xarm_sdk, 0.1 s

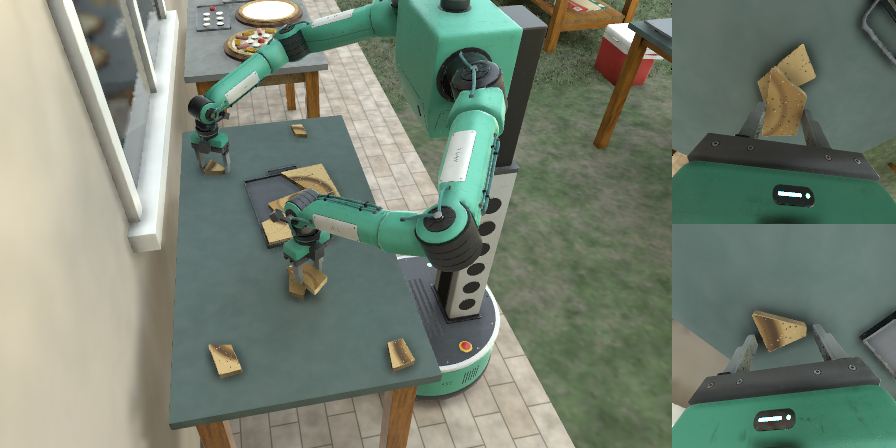R 716 -238 26, 0 0 -100, -88 48 0, 83. L 486 330 69, 0 1 -100, -83 -56 -1, 53. Base. Camera 577 1217 1039, -13 -73 -67, -98 19 -1
right.set_servo_cartesian([716.3, -237.7, 25.9, -179.9, 0.0, -118.6])
right.set_gripper_position(643)
left.set_servo_cartesian([486.3, 330.0, 68.6, -179.7, 0.2, -55.8])
left.set_gripper_position(412)
base.move(0.0, 0.0, 0.0)

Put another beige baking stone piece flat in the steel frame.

right.set_servo_cartesian([716.4, -237.8, 25.8, -180.0, 0.0, -118.5])
left.set_servo_cartesian([487.8, 259.4, 69.3, -180.2, -0.1, -42.3])
left.set_gripper_position(336)
base.move(0.1, 0.2, 0.0)
